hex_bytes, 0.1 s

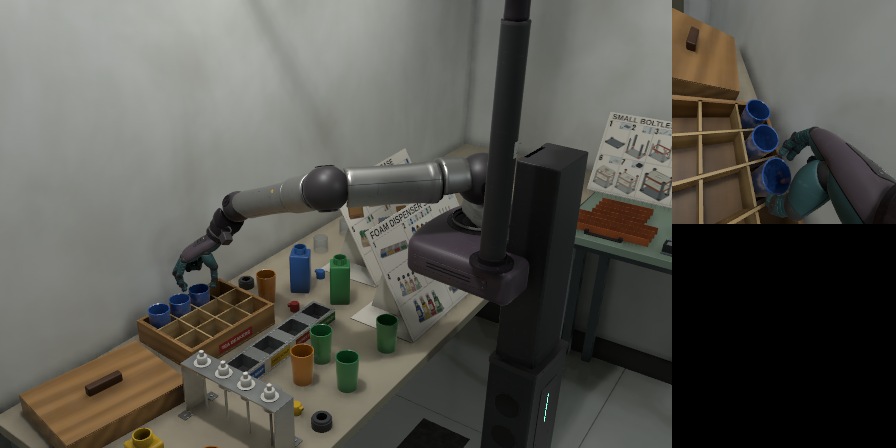R -356 923 1576, 0 100 -1, -100 0 -10, 56, tips 15 11 124, 23 82 126, 6 83 125, -10 40 66, -21 39 60. Base. Camera 1026, 0 43 90, 100 0 0

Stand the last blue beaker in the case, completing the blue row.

7D87647297FC7FF8186A7800800800800800800800800800800800800800800800800800800
